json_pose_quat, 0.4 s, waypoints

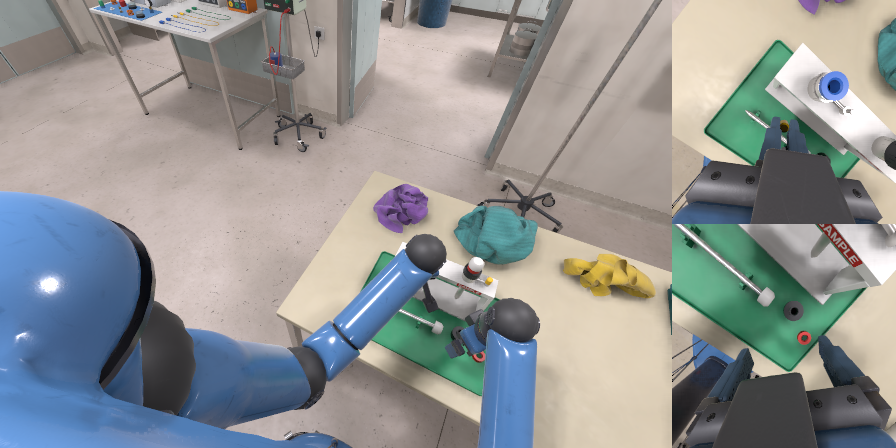R 481 -111 117, 19 5 -98, 76 -64 11, 94. L 560 74 144, 32 11 -94, 49 -87 7, 13. Base. Camera 97 36 867, 56 30 -77, 47 -88 0
{"right": {"position": [0.481, -0.111, 0.117], "rotation": [0.017, 0.901, 0.423, 0.096], "gripper": 0.094}, "left": {"position": [0.560, 0.074, 0.144], "rotation": [0.010, -0.952, -0.256, -0.170], "gripper": 0.013}, "base": [0.000, 0.000, 0.000]}

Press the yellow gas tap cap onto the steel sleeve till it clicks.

{"right": {"position": [0.482, -0.111, 0.117]}, "left": {"position": [0.607, 0.035, 0.196], "rotation": [0.046, -0.917, -0.375, -0.131], "gripper": 0.000}}
